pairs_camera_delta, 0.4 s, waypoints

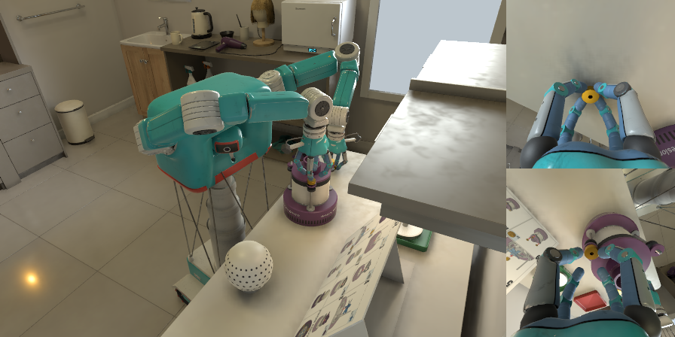R 172 10 1028, 6 82 56, 34 -55 77, 33, tips 0 -23 123, 23 0 123, 0 23 123, -24 0 123. L 313 -9 1382, 6 84 54, 83 26 -50, 19, tips 0 16 123, 16 0 122, 0 -17 122, -16 0 123. Base. Camera 783, -6 -83 -55

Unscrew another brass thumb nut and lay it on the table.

R: position x=-1 y=+14 z=+11 rotation rx=+1.4 ry=+19.2 rz=+12.7 grip=+1 thumb thumb_x=+0 thumb_y=+0 thumb_z=+0 index index_x=+1 index_y=+0 index_z=+1 middle middle_x=+0 middle_y=+0 middle_z=+0 ring ring_x=+0 ring_y=+0 ring_z=+1 | L: position x=+0 y=+0 z=+0 grip=-16 thumb thumb_x=+0 thumb_y=-9 thumb_z=-4 index index_x=-12 index_y=+2 index_z=-6 middle middle_x=-1 middle_y=+11 middle_z=-5 ring ring_x=+14 ring_y=+2 ring_z=-7 | base forward=+0 left=+0 turn_left=+0.0
